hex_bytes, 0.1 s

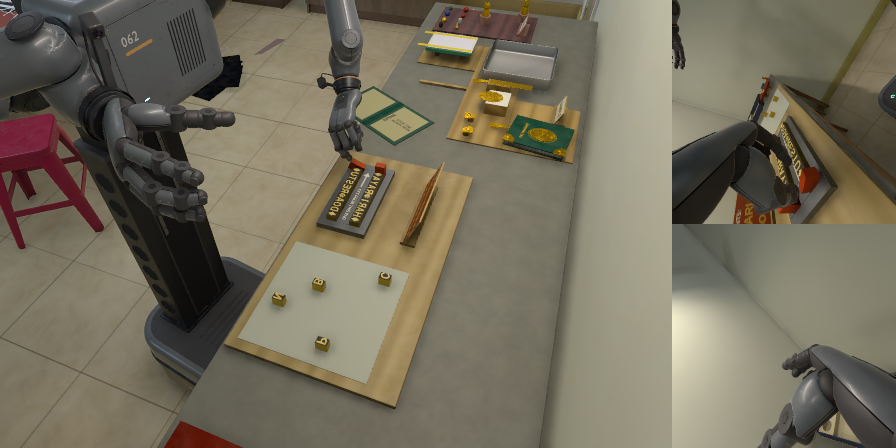R -149 327 421, 99 12 -11, -11 -4 -99, 96, tips 17 -13 122, 29 106 123, 6 107 125, -18 107 121. L 7 765 962, 37 89 -27, 41 10 91, 13, tips 17 -25 124, 25 -66 125, 6 -44 75, -13 -40 66. Camera 849, -3 73 69, 100 5 0

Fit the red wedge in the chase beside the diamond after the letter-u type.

8008008018008008000008008008008008008008008008008008008007FA7F97FA7F57F67E5DC9800800800800800800800800800800800800
